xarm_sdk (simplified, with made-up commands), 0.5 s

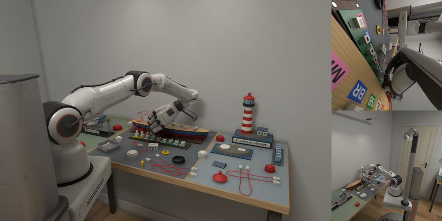R 611 -192 45, 23 69 -68, -94 35 3, 0, tips 23 54 156, 27 77 158, 9 62 94, -14 58 84, -30 58 76. Base. Camera -574 -410 534, 95 11 -29, 11 -99 -2
arm.set_servo_cartesian([610.7, -192.0, 45.3, 177.6, 46.9, -112.0])
arm.set_gripper_position(0)
arm.move_thumb(22.8, 54.3, 155.8)
arm.move_index(26.6, 76.6, 157.7)
arm.move_middle(9.3, 61.8, 94.2)
arm.move_ring(-13.7, 57.8, 83.9)
arm.move_little(-30.3, 57.6, 75.5)
base.move(0.0, 0.0, 0.0)

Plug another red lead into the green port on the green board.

arm.set_servo_cartesian([607.3, -192.3, 38.9, 177.2, 47.0, -112.2])
arm.move_thumb(26.4, 74.2, 144.7)
arm.move_index(30.1, 56.6, 145.7)
arm.move_middle(9.3, 63.4, 89.3)
arm.move_ring(-14.2, 59.5, 80.3)
arm.move_little(-30.4, 58.8, 72.6)
base.move(0.1, -0.1, 0.0)
